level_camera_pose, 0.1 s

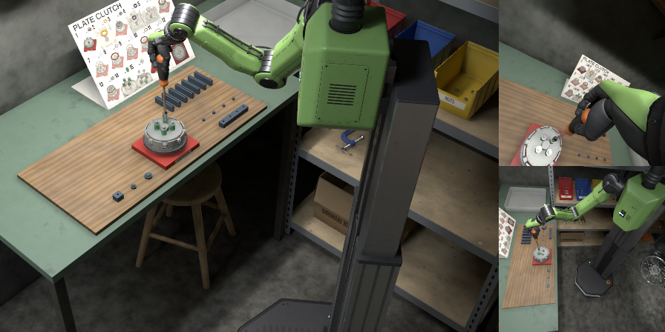R -210 1155 1627, -2 100 -1, -60 0 80, 18, tips 13 30 124, 24 60 125, 3 66 125, -10 43 56. Base. Camera 2317, 3 69 73, 100 -4 0
R447789657498600499440500580018t500500500i500500500m500500500r500500500 B500500500

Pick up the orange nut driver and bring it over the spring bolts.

R447789657496600498443500582004t511544476i496484493m502474487
